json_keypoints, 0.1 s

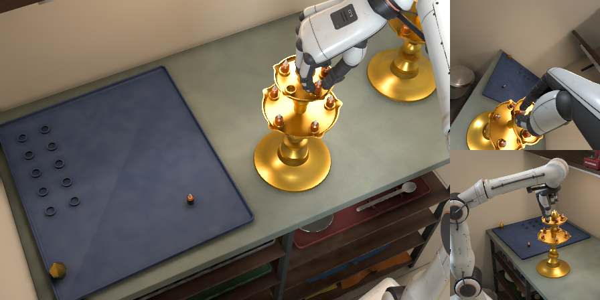R 460 -80 315, 15 -1 -99, 40 91 5, 3, tips 21 48 177, 23 79 178, 9 64 89, -14 61 79, -31 60 72. Base. Camera -40 506 1182, 46 -34 -82, -60 -80 -1
{"arm": {"points": [442.2, -78.3, 433.2, 455.8, -89.9, 314.0, 464.9, -69.2, 315.1], "thumb": [21.4, 47.6, 176.8], "index": [22.8, 79.2, 178.3], "middle": [9.4, 64.0, 88.7], "ring": [-14.3, 60.9, 79.3], "little": [-31.1, 59.7, 71.9]}, "base": [0.0, 0.0, 0.000]}

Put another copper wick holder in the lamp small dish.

{"arm": {"points": [445.0, -77.8, 432.7, 459.0, -88.3, 313.6, 467.0, -70.0, 314.6], "thumb": [23.5, 60.4, 173.4], "index": [24.7, 66.4, 173.9], "middle": [9.3, 64.0, 88.6], "ring": [-14.5, 61.3, 79.0], "little": [-30.4, 59.7, 71.9]}, "base": [-0.1, 0.1, 0.000]}
